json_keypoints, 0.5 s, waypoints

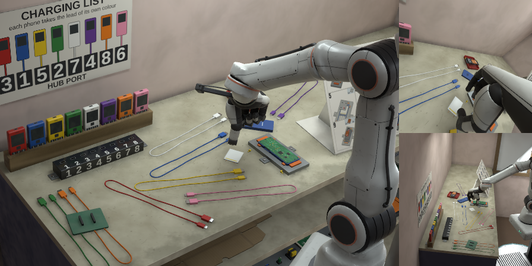R 509 -257 77, 0 -1 -100, 33 -94 1, 35, tips 22 27 164, 22 106 165, 9 62 105, -14 57 94, -30 56 85. Camera -144 1156 1139, 39 -72 -57, -85 -52 8
{"arm": {"points": [508.8, -256.2, 196.8, 499.9, -230.9, 76.6, 518.0, -283.2, 77.0], "thumb": [21.6, 27.3, 163.5], "index": [22.0, 105.8, 165.1], "middle": [8.6, 62.1, 105.3], "ring": [-14.2, 57.0, 93.8], "little": [-30.1, 55.8, 84.5]}}

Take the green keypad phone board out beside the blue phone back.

{"arm": {"points": [492.1, -272.7, 196.8, 486.3, -246.5, 76.6, 497.8, -300.6, 77.0], "thumb": [21.6, 27.2, 163.5], "index": [22.0, 106.0, 165.2], "middle": [8.6, 62.1, 105.4], "ring": [-14.3, 57.0, 93.9], "little": [-30.4, 55.4, 85.2]}}
